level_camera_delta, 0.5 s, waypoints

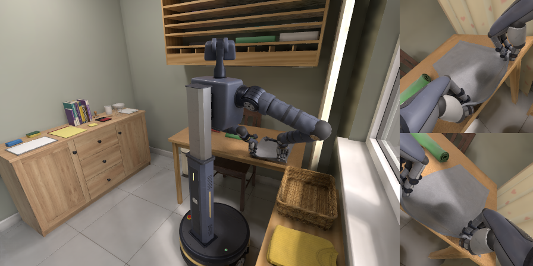R 522 714 1214, -1 100 -1, 45 1 89, 0, tips 15 36 125, 21 50 126, 4 48 126, -12 47 122, -28 90 109. L 372 714 1299, 8 99 -11, -77 -1 -64, 0, tips 15 -36 125, 20 -49 125, 4 -48 126, -12 -47 122, -28 -49 109. Base. Camera 788, -1 39 92, 100 3 0

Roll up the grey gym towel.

R509487513479500512500t502519493i499490496m500494497r500500500l500500500 L506487516480500512501t502482494i500508497m501506497r500500500 B500500500
